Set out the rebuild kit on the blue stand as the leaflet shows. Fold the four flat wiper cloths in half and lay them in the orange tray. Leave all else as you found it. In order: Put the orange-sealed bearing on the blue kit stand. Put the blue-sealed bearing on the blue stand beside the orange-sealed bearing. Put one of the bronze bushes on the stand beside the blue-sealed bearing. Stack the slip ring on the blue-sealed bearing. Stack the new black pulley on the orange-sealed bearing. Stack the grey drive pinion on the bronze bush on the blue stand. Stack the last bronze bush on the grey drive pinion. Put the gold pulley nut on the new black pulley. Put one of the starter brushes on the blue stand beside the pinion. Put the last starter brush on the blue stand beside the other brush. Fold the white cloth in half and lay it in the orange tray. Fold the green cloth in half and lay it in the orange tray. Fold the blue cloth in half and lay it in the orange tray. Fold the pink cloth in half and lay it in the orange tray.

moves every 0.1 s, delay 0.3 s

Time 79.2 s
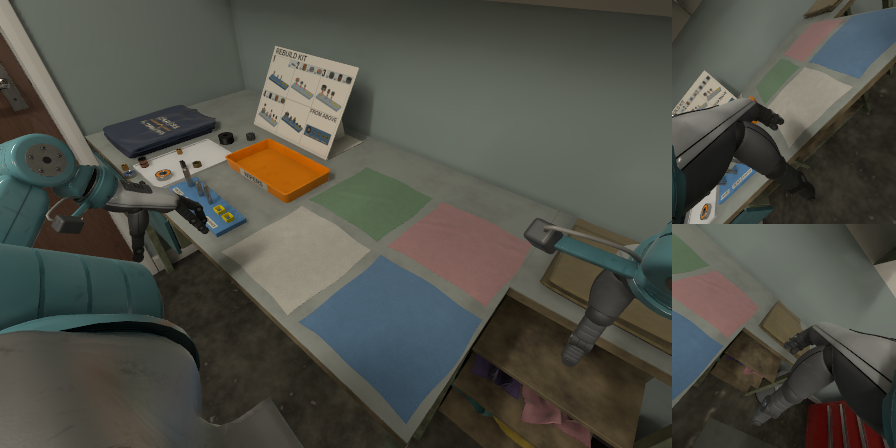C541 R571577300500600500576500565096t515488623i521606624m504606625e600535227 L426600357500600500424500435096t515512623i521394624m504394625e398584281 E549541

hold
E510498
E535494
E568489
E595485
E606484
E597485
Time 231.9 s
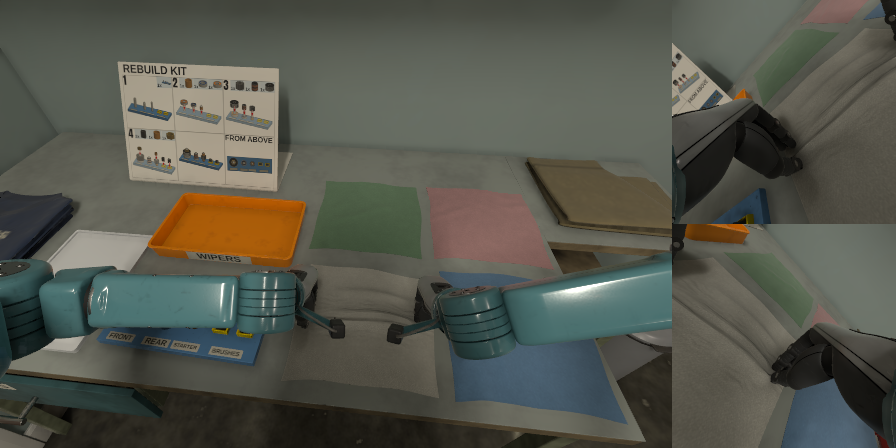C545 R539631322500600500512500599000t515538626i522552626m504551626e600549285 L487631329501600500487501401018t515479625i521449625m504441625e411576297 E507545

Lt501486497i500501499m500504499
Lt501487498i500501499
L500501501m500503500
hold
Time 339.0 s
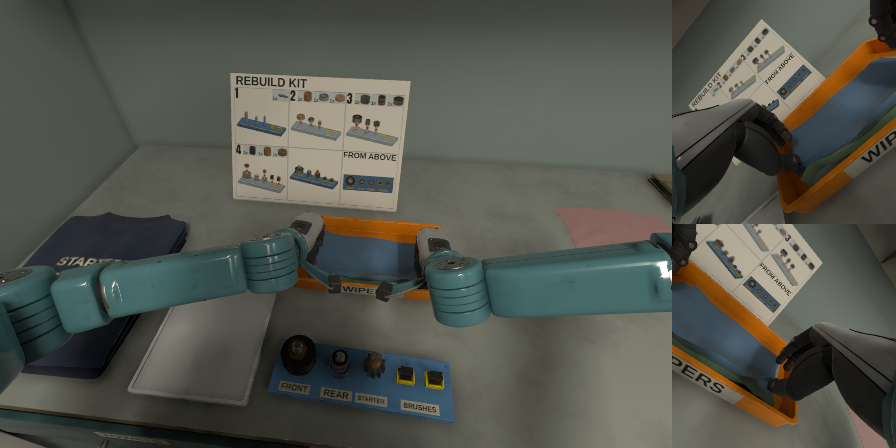C545 R541620345506595530518470593026t515527624i521567625m504567625e597551286 L490620355506595530481530407024t515473624i521433626m505434625e412578296 E507545

R501485509491498502500 L501485505491498502500
R502486510490498502500 L501486506490498502500
R502488510490498502500 L500488506490498501500
R501490511491497501500 L500490506491498501500
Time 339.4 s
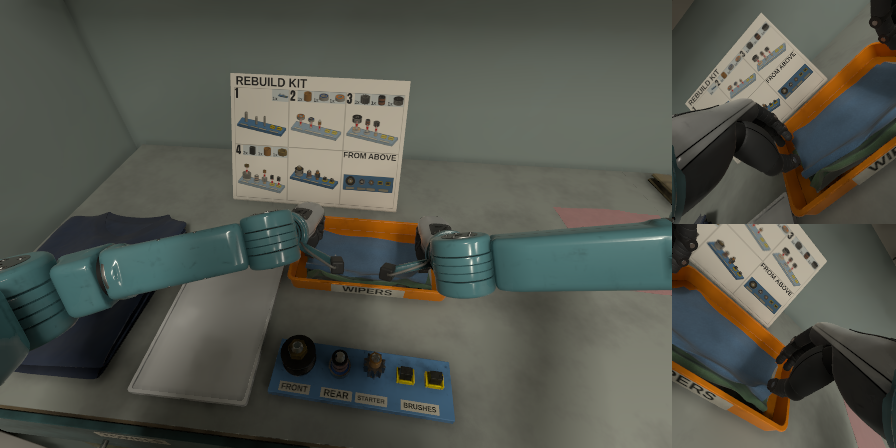C545 R541615347505598521517479596026t515527624i521567625m504567625e598546287 L490615356504598521483521404024t515473624i521433626m505434625e413575298 E507545

R501490510492497501500 L501490506492498501500
R501492508494498501500 L501492505494498501500
R501494506495499501500 L501494504495498501500
R500496504 L500496503
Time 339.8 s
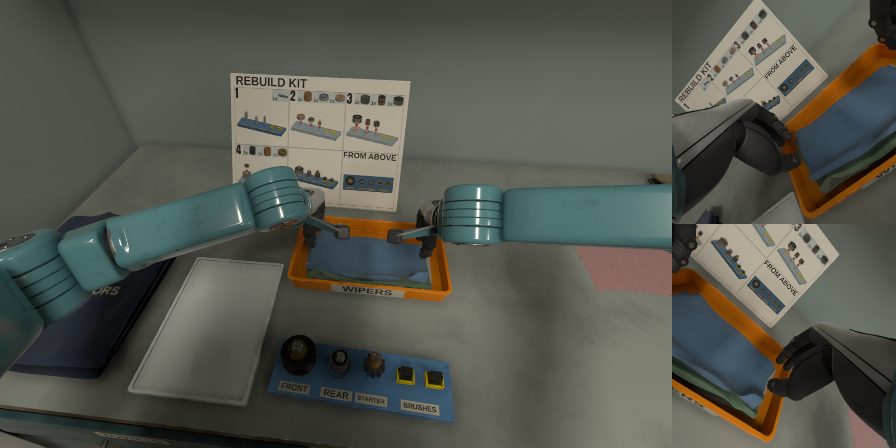C545 R542610351502600507514493599026t515527624i521567625m504567625e598541287 L490610358502600507486508401024t515473624i521433626m505434625e417571302 E507545

R500497503498500500500 L500497502498500500500
hold
hold
hold
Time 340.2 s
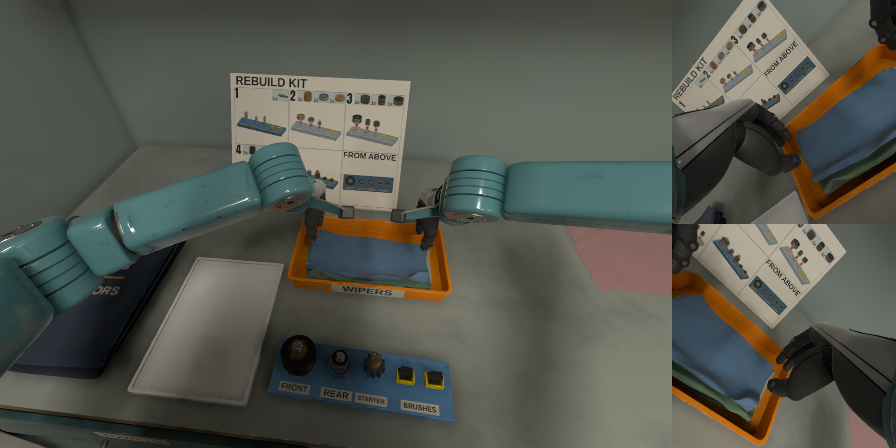C545 R542608353500600501512499599026t515527624i521567625m504567625e597538287 L491608359501600501488501401024t515473624i521433626m505434625e420568304 E507545

hold
hold
hold
R501501499
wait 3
B500498500
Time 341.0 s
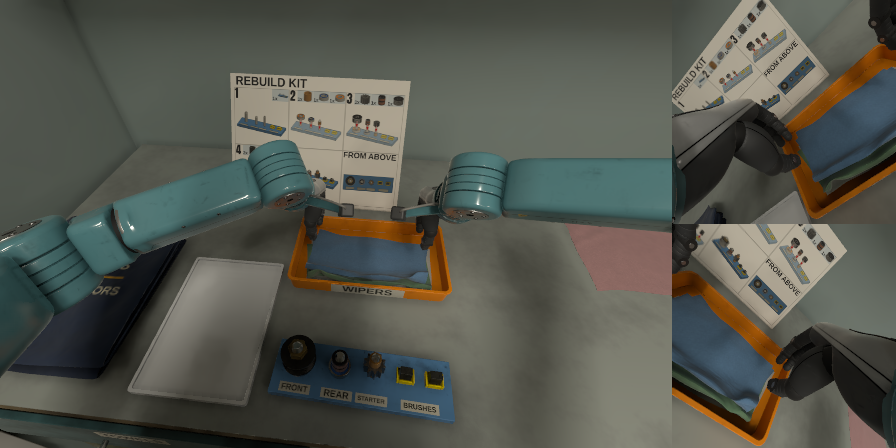C545 R542608353501600500513500599026t515527624i521567625m504567625e597538288 L491608359501600500487501401024t515473624i521433626m505434625e420568304 E507545

B500493500
B500486500
B500478500
B500471500
B500464500
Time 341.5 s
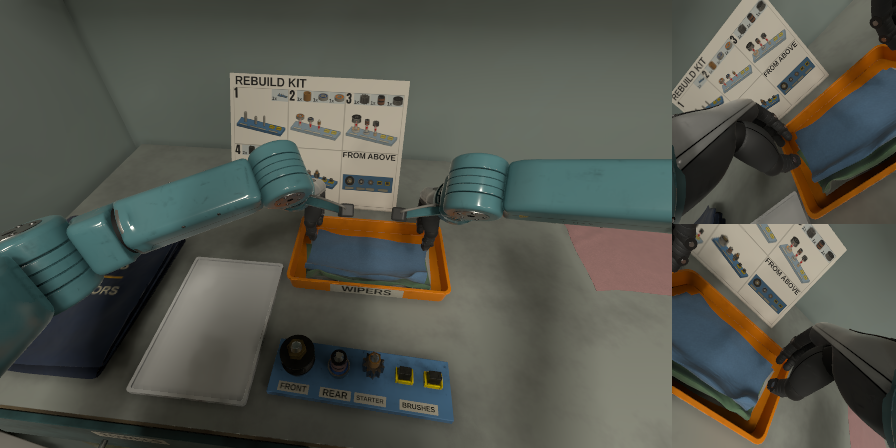C545 R542608353501600500513500599026t515527624i521567625m504567625e597538287 L491608359501600500487501401024t515473624i521433626m505434625e421568304 E507545

B500458500
B500453500
B500448500
B501442500
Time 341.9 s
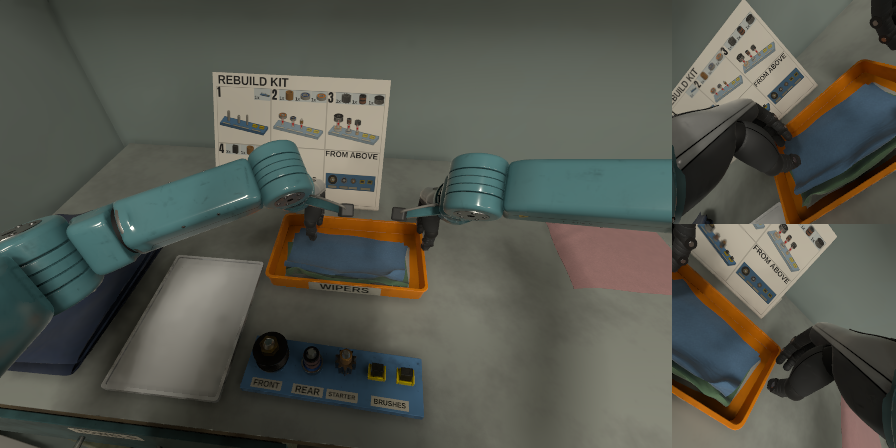C545 R542608353501600500513500599026t515527624i521567625m504567625e597538287 L491608359501600500487501401024t515473624i521433626m505434625e421568304 E507545

B501438500
B500435500
R500500500 B500433500
B500431500
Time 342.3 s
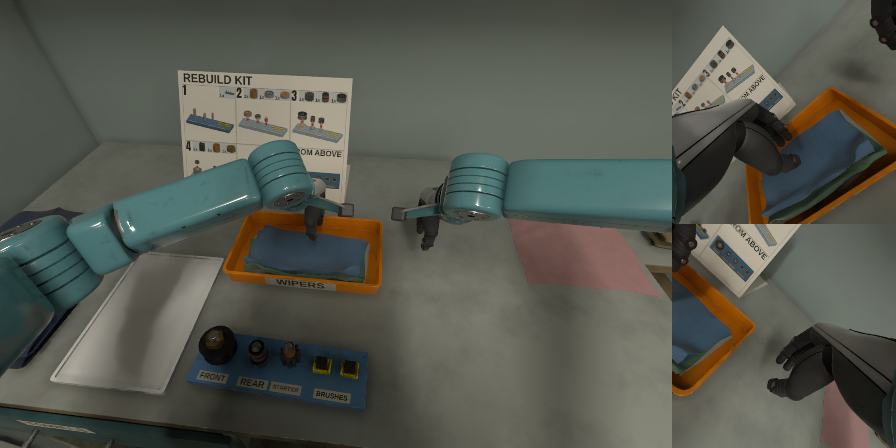C545 R542608353501600500513500599026t515527624i521567625m504567625e597538288 L491608359501600500487501401024t515473624i521433626m505434625e421568305 E507545

B500430500
B500430500
B500430500
B500431500
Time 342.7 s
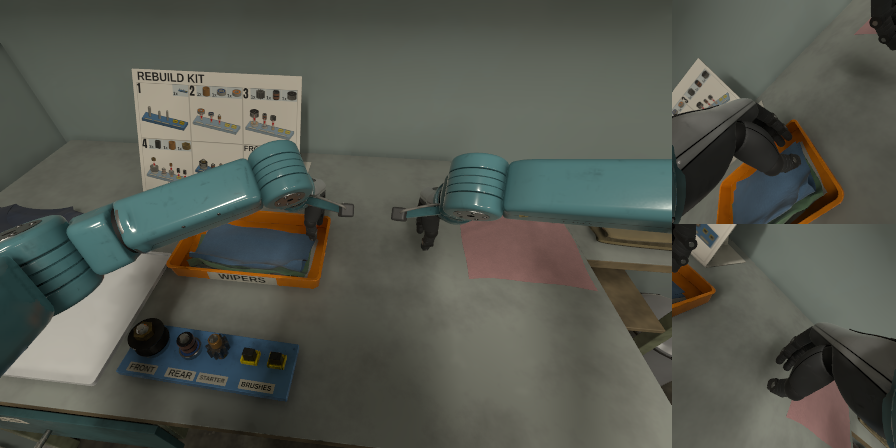C545 R542608353501600500513500599026t515527624i521567625m504567625e597538288 L491607359501600500487501401024t515473624i521433626m505434625e420568305 E507545

B501433500
B501436499
B500440500
B500444500
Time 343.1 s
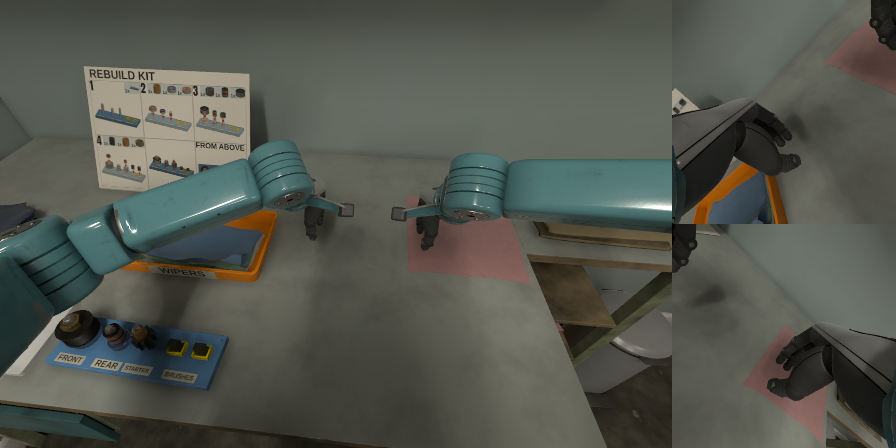C545 R542608353501600500513500599026t515527624i521567625m504567625e597538288 L491608359501600500487501401024t515473624i521433626m505434625e420568304 E507545

B500449500
B500454500
B500460500
B500466500
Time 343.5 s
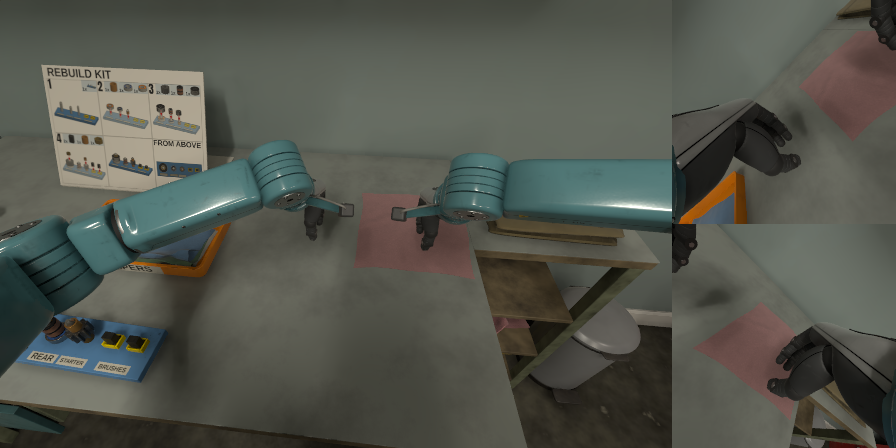C544 R542608353500600500513500599026t515527624i521567625m504567625e596538288 L491607359501600500487501401024t515473624i521433626m505434625e420568305 E507545

B500473500
B500481500
B500488500
hold
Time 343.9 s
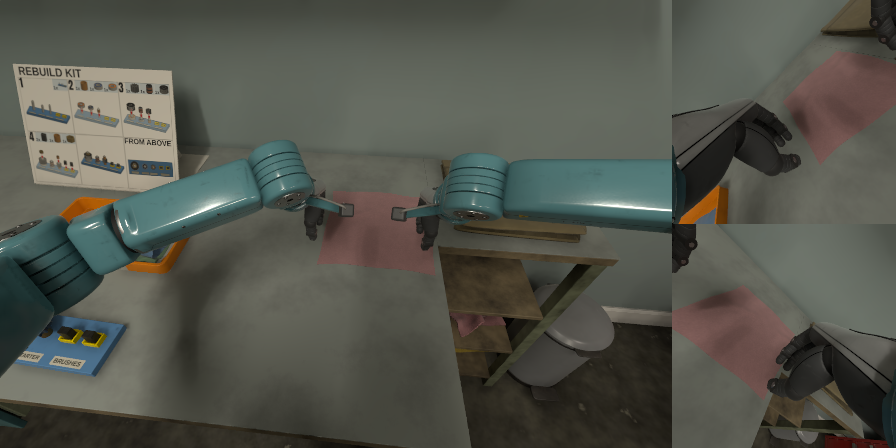C545 R542608353500600500513500599026t515527624i521567625m504567625e598538287 L491607359501600500487501401024t515473624i521433626m505434625e422568304 E507545

hold
hold
hold
hold
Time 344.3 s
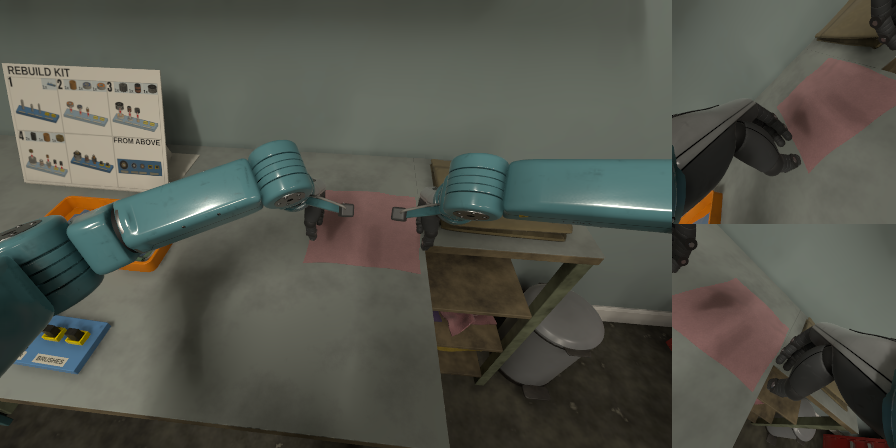C545 R542608353500600500513500599026t515527624i521567625m504567625e596538288 L491607359501600500487501401024t515473624i521433626m505434625e420568305 E507545

R500501503t500497500i500503500m500503500 L500501503t500502500i500499500m500498500
R500502506t500492500i500508500m500509500 L500502506t500507500i500493500m500493500
R501504512t500489500i500511500m500511500 L501504512t500512500i500488500m500488500
R502506518t500491500 L502506518
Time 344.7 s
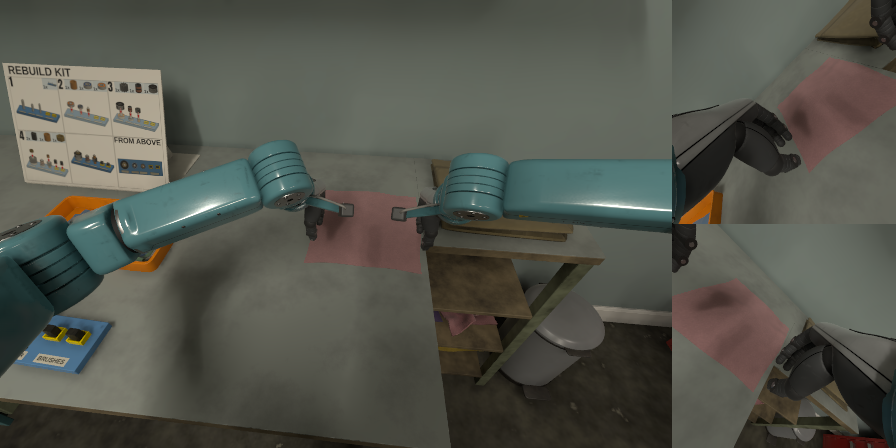C545 R542608353501600500513500599026t515527624i521567625m504567625e597538288 L491608359501600500487501401024t515473624i521433626m505434625e420568304 E507545

R502508525 L502508525
R503510530 L502510530
R503511532 L501511533
R503512532 L502511533
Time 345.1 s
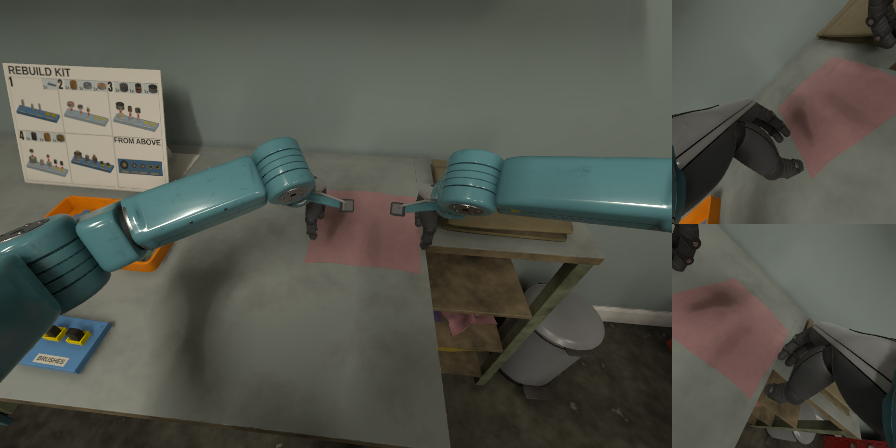C545 R542609358501600500513500599046t515517624i521577625m504577625e594540289 L491609364501600500487500401045t515483624i521423626m505423625e423568305 E507545

R503514531 L502513531
R503516529501500501500 L502517528500500501500
R503519523 L502519523
R502520517 L502520518501500500500
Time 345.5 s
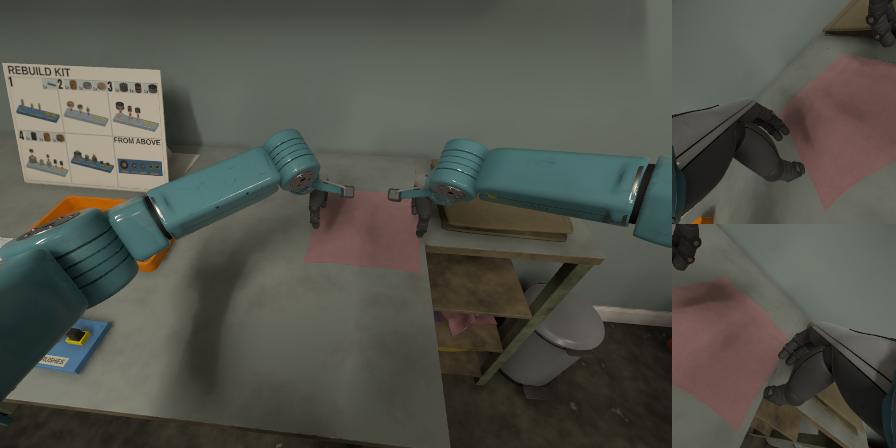C545 R544614371501600499513501599049t515515624i521579625m504578625e586544292 L492614377501600500487500401049t515485624i521421626m505421625e431567307 E507545

R501519511 L501518512
R500515507 L500516507
R500511504 L501511504
R501507503 L501507502
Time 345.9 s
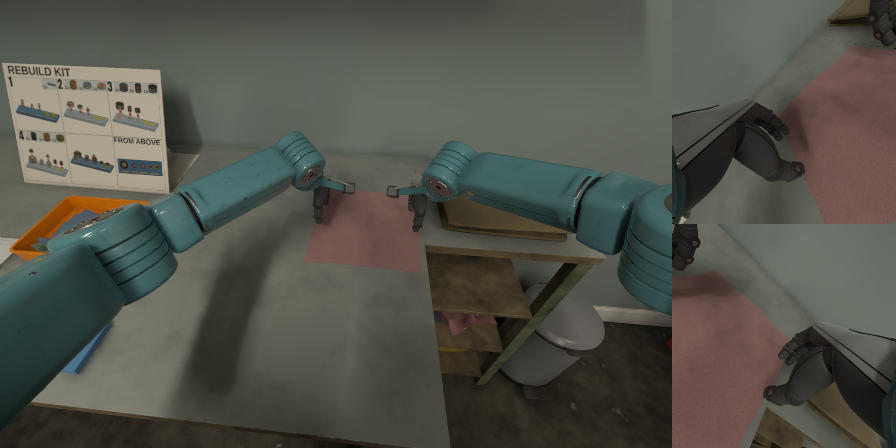C545 R545622380499600499512501599049t515515624i521579625m504578625e575551295 L493621387500600499487499401049t515485624i521421626m505421625e442567308 E507545

hold
hold
hold
hold
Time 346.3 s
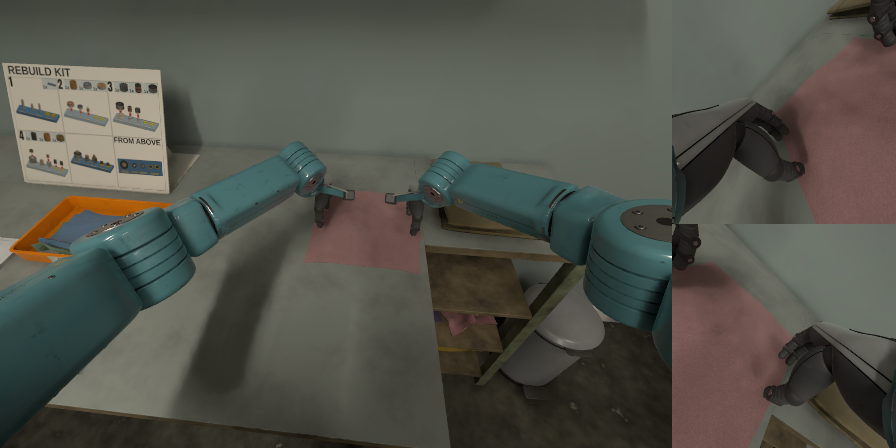C545 R545627383500600500513500599049t515515624i521579625m504578625e570556295 L493626389500600500487500401049t515485624i521421626m505421625e447567307 E507545

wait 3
R500501501 L499501500
R500503501 L499503500
R499505500 L500506500
R499507499 L500508500
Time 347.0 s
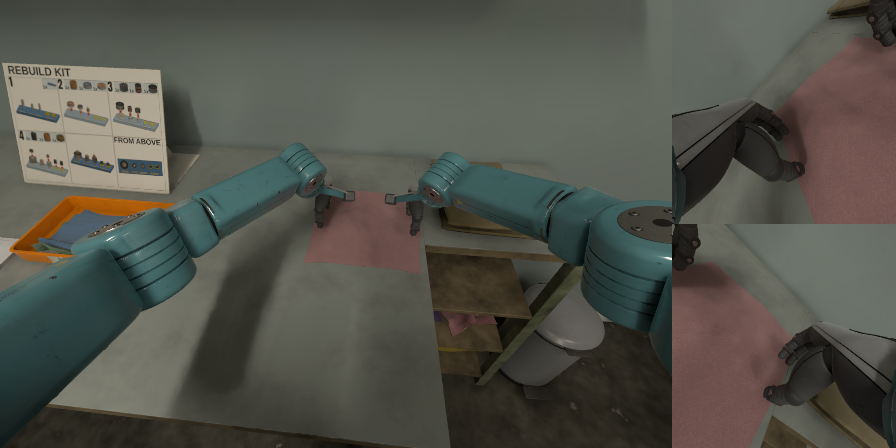C545 R545627383500600500513500599049t515515624i521579625m504578625e570556295 L493627389500600500487500401049t515485624i521421626m505421625e447568307 E507545

R499508500 L500508500
R499508500500500499500 L499507500
R499505500 L500504500
R500503500 L500503500
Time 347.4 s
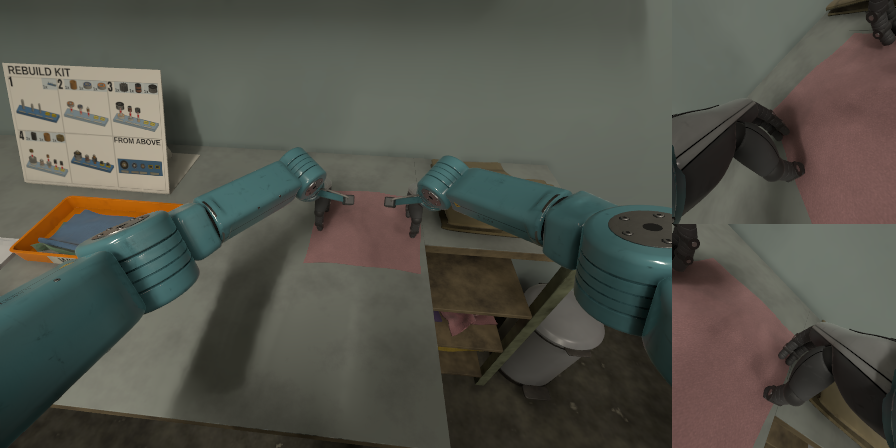C545 R545629383500600500513500599049t515515624i521579625m504578625e569557295 L493629389500600500487500401049t515485624i521421626m505421625e447568307 E507545

hold
L499502500
hold
Lm499500501
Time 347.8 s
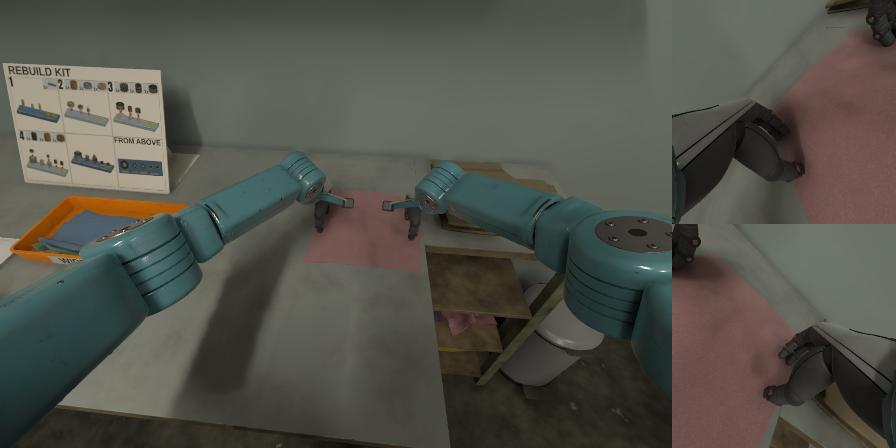C544 R545631383501600500513500599049t515515624i521579625m504578625e567559295 L493631390500600500487500401049t515485624i521421625m505421625e448569307 E507545

Rt500504500i500497500m500498500 Lt500496500i500503500m499502501
Rt500506500i500495500m500496500 Lt500494500i500505500m500505500
Li500505500m500505500
Ri500495500m500496500 Lt500495500i500505500m500505500
Rt500505500i500496500m500496500 Li500506500m500505500
Rt500505500i500496500m500496500 Lt500495500i500506500m500505500
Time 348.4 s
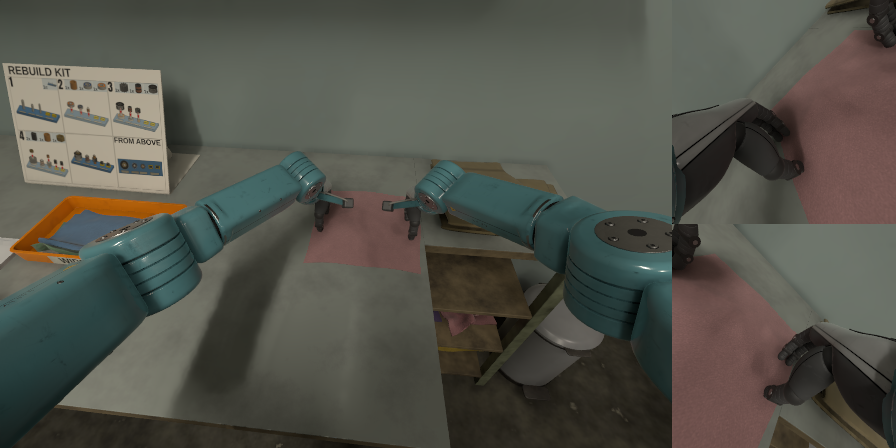C544 R545631383501600500513500599045t515516624i521575625m504576625e567559295 L493631390500600501487501401043t515482624i521425626m504423625e448569307 E507545

Ri500495500m500496500 Lt500495500i500506500m500506500
Rt500506500m500496500 Lt500495500i500506500m500506500
Ri500495500m500496500 Lt500494500i500506500m500506500
Rt500507499i500495500m500496500 Lt500494500i500506500m500506500
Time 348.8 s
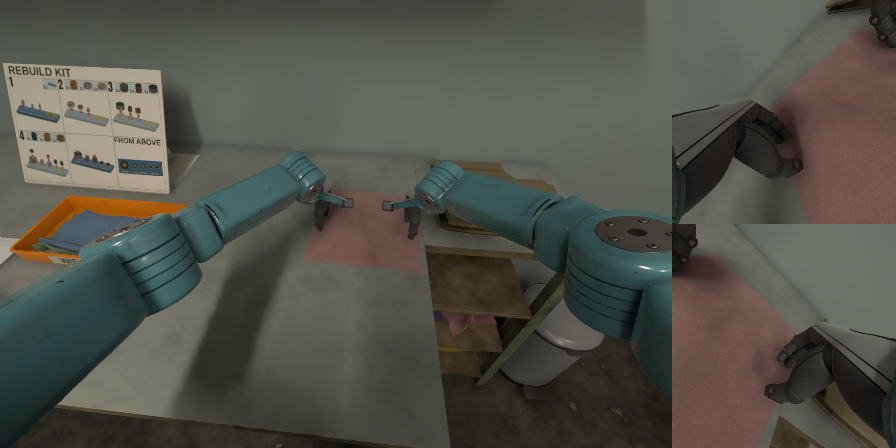C544 R545631383500600500513500599038t515518625i521571625m504572625e567558295 L493631390500600500487500401035t515479625i521431626m504427626e448569307 E507545

Rt500502499i500495500m500496500 Lt500493499i500506499m500506499
Ri500495500m500496500 Lt500492499i500506499m500507499
Ri500495500m500496500 Lt500497499i500506500m500506499
Ri500494500m500496500 Lm500505500
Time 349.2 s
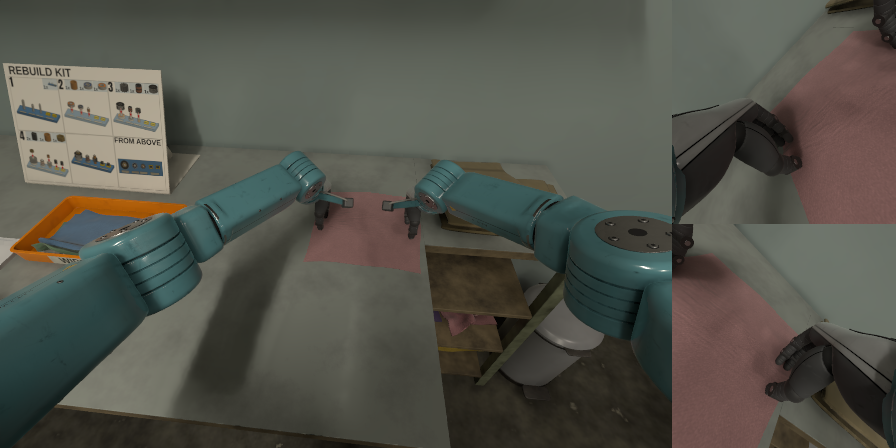C544 R545631383500600500513500599030t515521625i521565625m504567625e567558295 L493630390500600500487500401025t515476625i521438626m504433626e448569307 E507545

Ri500493499m500496500 Li500504500m500505500
Ri499492499m500496500 Li500506500
R500502499i499492499m500496500 Li500506500m500505500
Rm500496500 Li500507499m500505500
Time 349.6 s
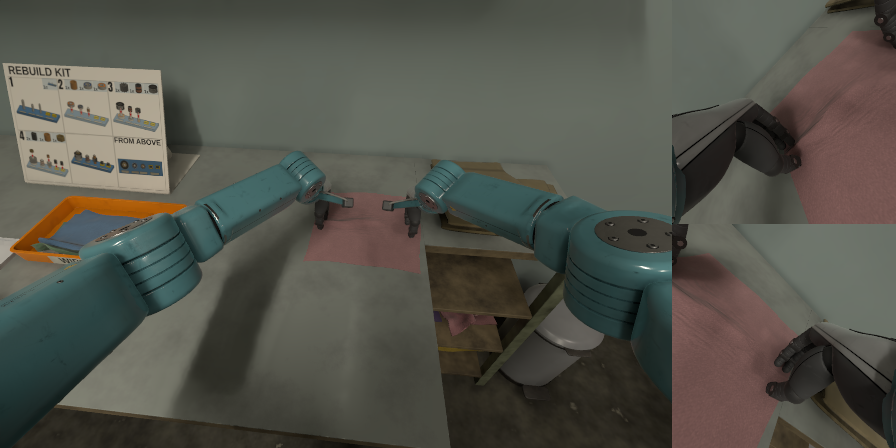C544 R545630383500600500513500599026t515521624i522561626m504562625e567558295 L493631390500600500487500401017t515474625i521444626m504440625e448569307 E507545

Ri500494499m500496500 Li500506498m500505500
Ri500499499m500495500 Lm500505500
Rm500495500 Lm500505500
Rm500495500 Lm500505500
